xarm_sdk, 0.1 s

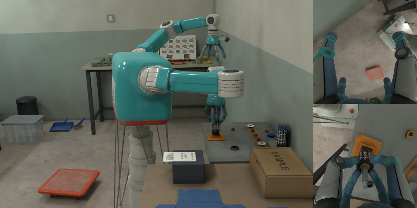R 319 -226 83, 0 0 -100, 76 -65 0, 29, tips 0 -21 123, 22 0 123, 0 21 123, -21 0 123. L 489 275 295, 0 0 -100, 0 -100 0, 126, tips 0 73 123, 73 0 123, 0 -73 123, -73 0 123. Base. Camera -206 -1588 583, 18 95 -28, 98 -19 -4
right.set_servo_cartesian([318.7, -226.1, 83.4, 179.9, 0.3, 49.8])
right.set_gripper_position(198)
right.move_thumb(0.0, -21.4, 122.8)
right.move_index(21.9, 0.0, 122.7)
right.move_middle(0.0, 21.4, 122.7)
right.move_ring(-21.1, 0.0, 122.6)
left.set_servo_cartesian([489.0, 274.7, 295.4, 179.9, 0.1, 0.1])
left.set_gripper_position(850)
left.move_thumb(0.0, 72.7, 123.1)
left.move_index(72.8, 0.0, 123.1)
left.move_middle(0.0, -72.8, 123.1)
left.move_ring(-72.8, 0.0, 123.1)
base.move(0.0, 0.0, 0.0)

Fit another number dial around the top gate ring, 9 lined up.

right.set_servo_cartesian([319.4, -226.1, 83.0, 180.0, 0.3, 49.4])
right.set_gripper_position(210)
right.move_thumb(0.0, -22.9, 122.7)
right.move_index(23.4, 0.0, 122.6)
right.move_middle(0.0, 22.9, 122.7)
right.move_ring(-22.7, 0.0, 122.6)
left.set_servo_cartesian([489.1, 274.7, 295.4, 179.9, 0.1, 0.1])
